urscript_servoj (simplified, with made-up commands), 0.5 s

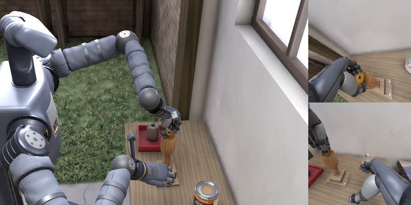R joints 51 60 -67 135 34 -58 98, 461 -111 168, 8 57 -82, 99 -13 0, 85, tips 15 -3 125, 21 96 125, 4 96 125, -12 97 122, -28 97 106. L joints 104 14 -103 100 71 -98 123, 531 34 228, 0 -2 -100, -79 -61 1, 37, tips 15 -21 124, 21 -73 126, 3 -73 125, -12 -74 121, -27 -76 109. Torso joints 528. Base. Camera 294 -1014 1117, 13 81 -57, 99 -13 4
right: servoj([0.8915, 1.0536, -1.1667, 2.3484, 0.5919, -1.0144, 1.7137])
right: rq_move(30)
right: set_thumb([0.015, -0.003, 0.125])
right: set_index([0.021, 0.096, 0.125])
right: set_middle([0.004, 0.096, 0.125])
right: set_ring([-0.012, 0.097, 0.122])
right: set_little([-0.028, 0.097, 0.106])
left: servoj([1.8152, 0.2438, -1.7988, 1.7513, 1.2375, -1.7033, 2.1432])
left: rq_move(155)
left: set_thumb([0.015, -0.021, 0.124])
left: set_index([0.021, -0.073, 0.126])
left: set_middle([0.003, -0.073, 0.125])
left: set_ring([-0.012, -0.074, 0.121])
left: set_little([-0.027, -0.076, 0.109])
set_torso([0.528])
set_base([0.000, 0.000, 0.0000])

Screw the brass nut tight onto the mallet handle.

right: servoj([0.8931, 1.0511, -1.1667, 2.3475, 0.5935, -1.0167, 1.7132])
right: set_thumb([0.015, -0.004, 0.124])
right: set_index([0.021, 0.097, 0.125])
right: set_middle([0.004, 0.097, 0.125])
right: set_little([-0.028, 0.099, 0.106])
left: servoj([1.8905, -0.0181, -1.9914, 1.2868, 1.7824, -1.8724, 2.7512])
left: set_thumb([0.015, -0.020, 0.124])
left: set_middle([0.004, -0.072, 0.125])
set_base([0.000, 0.000, -0.0004])
